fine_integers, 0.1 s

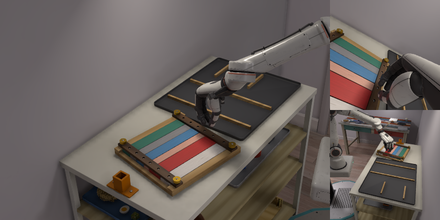R 573 110 93, 1 0 -100, 84 -55 1, 8, tips 21 52 176, 34 81 178, 9 81 178, -14 57 94, -31 56 85. Base. Camera 140 1529 1132, 33 -77 -55, -93 -36 -4
57291,10972,9282,27570,14879,110,817,2109,5173,17612,3405,8138,17765,877,8103,17756,-1384,5721,9396,-3061,5583,8464,0,0,0

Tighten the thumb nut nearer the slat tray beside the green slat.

58258,10340,9406,26374,16917,274,804,2102,5141,17620,3409,8144,17764,876,8123,17766,-1385,5721,9403,-3037,5586,8475,0,10,-2
